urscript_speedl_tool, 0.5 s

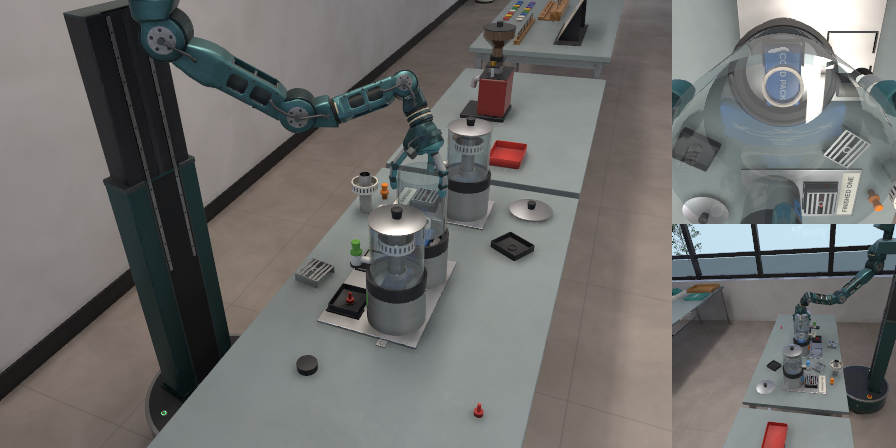R 181 709 1300, 0 100 1, -57 -1 82, 123, tips 0 -71 153, 61 35 153, -60 34 153. Base. Camera 1008, -3 54 84, 100 5 0

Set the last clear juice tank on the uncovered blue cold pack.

speedl(in_tool([-0.001, -0.001, 0.011, 0.00, 0.00, 0.00]), a=5)
rq_move(67)
set_thumb([0.000, 0.000, 0.000])
set_index([0.002, 0.000, 0.000])
set_middle([-0.002, 0.000, 0.000])
set_base([0.000, 0.000, 0.000])
